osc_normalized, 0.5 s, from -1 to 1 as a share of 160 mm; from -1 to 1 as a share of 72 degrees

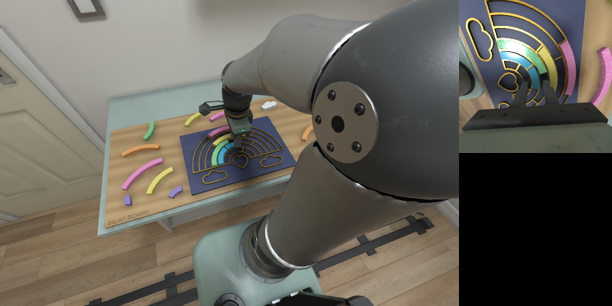R 360 -4 861, 0 0 -100, 100 -4 0, 32. Base. Head -17 55. Camera 1 129 1333, 55 -17 -82, -30 -96 0

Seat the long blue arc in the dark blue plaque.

[-0.173, -0.604, 0.076, 0.000, -0.002, -0.012, 0.42, 0.000, 0.000, 0.000, 0.000, 0.000]
